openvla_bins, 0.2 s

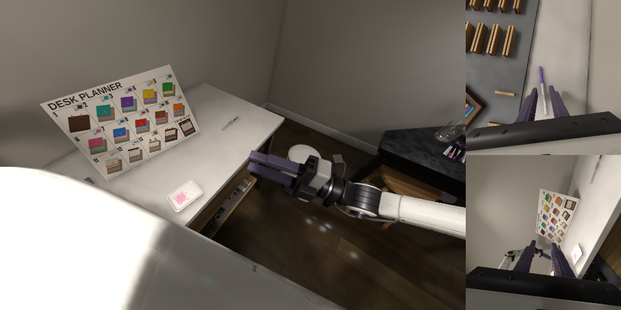R 54 18 425, -91 -32 25, 0 62 78, 40. L -772 189 481, -14 84 53, -92 -31 24, 30. Base. Head 24 52. Camera 1344, 0 -62 -78

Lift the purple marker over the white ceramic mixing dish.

128 128 128 128 128 128 80 128 131 131 128 128 128 61 128 128 128 128 128
